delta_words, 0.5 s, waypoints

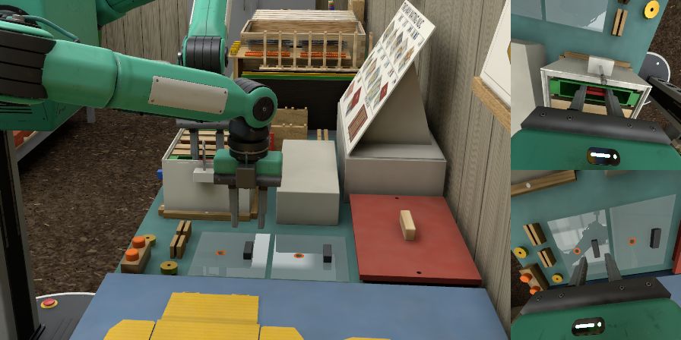R -12 492 1026, -1 100 1, 100 1 -9, 34. L -94 458 1221, 0 100 -1, -100 0 8, 35. Base. Camera 1344, 0 36 93, 100 0 0

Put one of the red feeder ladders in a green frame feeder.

R right 0 L left 1 open 16 B500500500
